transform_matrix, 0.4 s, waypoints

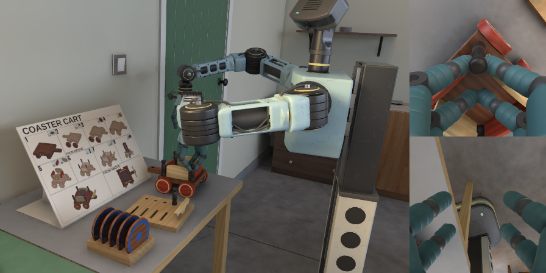R 561 -224 158, 1 -1 -100, -30 -95 0, 47, tips 19 -32 131, 19 32 131, -19 31 131, -19 -31 131. L 423 83 105, -2 -1 -100, 75 67 -2, 5, tips 19 11 129, 19 -10 130, -19 -4 128, -19 6 128. Base. Camera 91 1117 533, 26 -92 -28, -96 -28 5
right matrix: 0.954 -0.299 0.010 0.561 -0.299 -0.954 -0.006 -0.224 0.011 0.003 -1.000 0.158; gripper: 0.047; thumb: 0.019 -0.032 0.131; index: 0.019 0.032 0.131; middle: -0.019 0.031 0.131; ring: -0.019 -0.031 0.131
left matrix: -0.666 0.746 -0.018 0.423 0.746 0.666 -0.007 0.083 0.006 -0.018 -1.000 0.105; gripper: 0.005; thumb: 0.019 0.011 0.129; index: 0.019 -0.010 0.130; middle: -0.019 -0.004 0.128; ring: -0.019 0.006 0.128
base: 0.000 0.000 0.000

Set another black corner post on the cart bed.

right matrix: 0.954 -0.299 0.009 0.561 -0.299 -0.954 -0.006 -0.223 0.011 0.003 -1.000 0.158
left matrix: -0.666 0.746 -0.017 0.423 0.746 0.666 -0.007 0.083 0.006 -0.018 -1.000 0.104; gripper: 0.017; thumb: 0.019 0.019 0.130; index: 0.019 -0.018 0.130; middle: -0.019 -0.013 0.129; ring: -0.019 0.014 0.129
